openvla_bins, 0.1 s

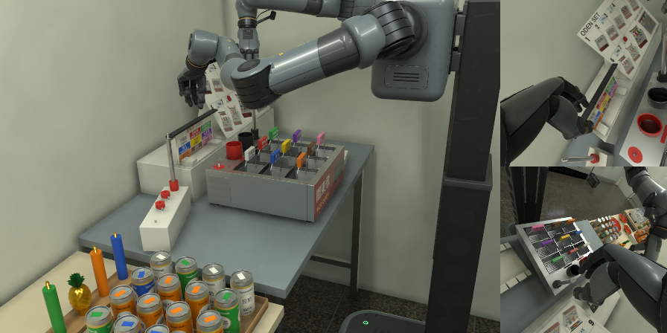R 10 -334 1653, 2 81 58, -1 58 -81, 28, tips 17 25 124, 25 69 125, 6 69 125, -13 40 66. L -164 -198 1489, 6 91 42, 56 32 -76, 27, tips 17 -25 123, 26 -69 125, 6 -69 125, -13 -40 66. Base. Camera 741, -5 -91 -40

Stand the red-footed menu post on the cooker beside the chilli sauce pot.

127 132 127 129 120 123 74 128 128 128 128 128 128 128 128 128 128 128 128 116 136 117 127 111 120 73 128 128 128 128 128 128 128 128 128 128 128 128 128 128 128
